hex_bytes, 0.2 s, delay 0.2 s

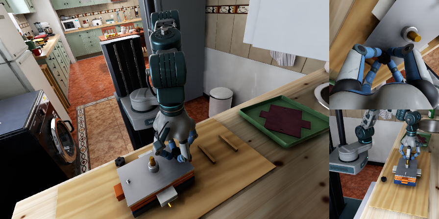R -7 383 315, 0 100 0, -42 0 91, 26, tips 0 -22 156, 24 0 157, 0 23 157, -24 0 157. Base. Camera 484, -7 58 82, 99 11 0

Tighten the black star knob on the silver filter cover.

8027FF7F47FF8026EDDEA8007258679748008CD80095B8C06998008CD800800800
